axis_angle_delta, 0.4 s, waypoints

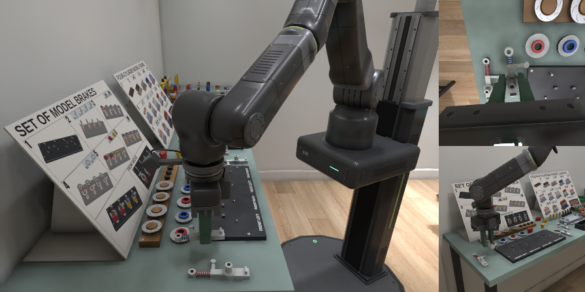R 661 209 53, 0 0 -100, -34 -94 0, 21. Base. Camera 825 612 405, -40 -83 -38, -90 43 0

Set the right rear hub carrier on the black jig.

position: -5.3 -7.2 2.2; rotation: 0.00 0.13 -0.99 1.5; gripper: 0.0
base: 0.0 0.0 0.0
